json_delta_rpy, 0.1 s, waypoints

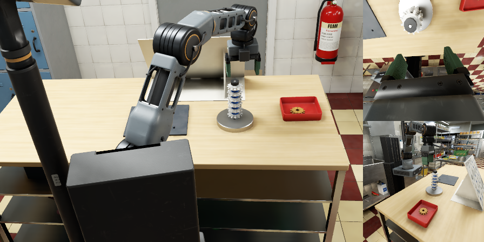R 452 -357 1085, 0 -1 -100, -11 -99 1, 84. Base. Camera -736 -67 1747, 82 -5 -57, -11 -99 -8

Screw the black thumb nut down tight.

{"arm": {"position": {"x": -50.1, "y": -15.1, "z": 10.9}, "rotation": {"roll": 0.0, "pitch": 0.1, "yaw": 0.3}, "grip": 0.99}, "base": {"forward": 0.1, "left": 0.0, "turn_left": 0.0}}
